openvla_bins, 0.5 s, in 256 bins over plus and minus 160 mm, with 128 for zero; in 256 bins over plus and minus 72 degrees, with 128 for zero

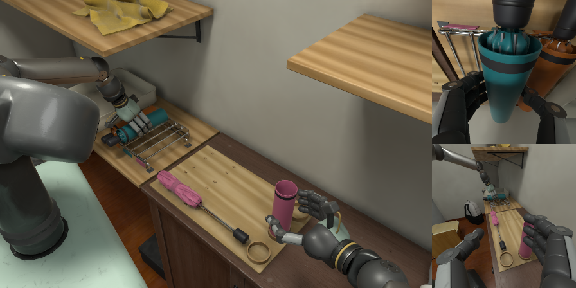R 159 147 758, -49 -36 79, 85 -38 36, 70, tips 0 -45 145, 23 42 147, 0 43 147, -23 43 147. L -290 -67 1317, 25 53 81, -71 -46 52, 50, tips 0 34 144, 23 -31 146, 0 -34 147, -23 -34 147. Base. Camera 901, -2 -76 -65

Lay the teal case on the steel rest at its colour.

128 128 128 128 128 128 142 128 128 128 128 128 128 128 128 128 128 128 128 137 140 148 132 130 125 72 128 128 128 128 128 128 128 128 128 128 128 128 128 128 128
